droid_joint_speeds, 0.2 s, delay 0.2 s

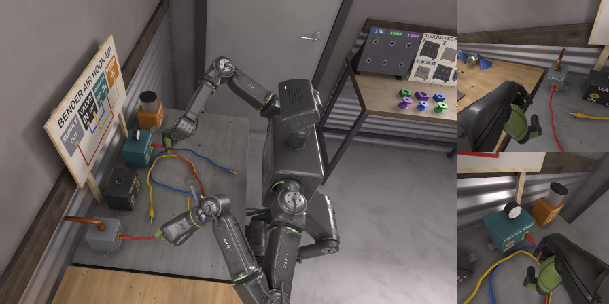R joints 119 15 -114 97 -92 87 -32, 515 -60 990, 18 23 -95, 43 -89 -14, 12, tips 17 28 106, 17 66 108, 6 44 74, -10 40 66, -21 39 60. L joints 95 80 -70 136 67 -91 105, 419 306 1052, 31 -31 -90, -71 -70 0, 12, tips 17 -27 107, 17 -66 108, 6 -44 74, -10 -40 66, -22 -39 60. Torso joints 361. Base. Camera 277 686 1911, -2 -64 -76, -99 -7 9

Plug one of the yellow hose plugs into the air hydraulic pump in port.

[-0.08, -0.13, 0.05, 0.04, -0.47, -0.48, -0.56, 0.87, 0.000, 0.000, 0.000, 0.000, 0.000, 0.000, 0.000, 0.000, 0.000, 0.000, 0.000, 0.000, 0.000, 0.000, 0.000, 0.00, 0.00, 0.00, 0.00, 0.00, 0.01, 0.00, 0.87, 0.000, 0.000, 0.000, 0.000, 0.000, 0.000, 0.000, 0.000, 0.000, 0.000, 0.000, 0.000, 0.000, 0.000, 0.000, 0.001, 0.000, 0.000, 0.00]
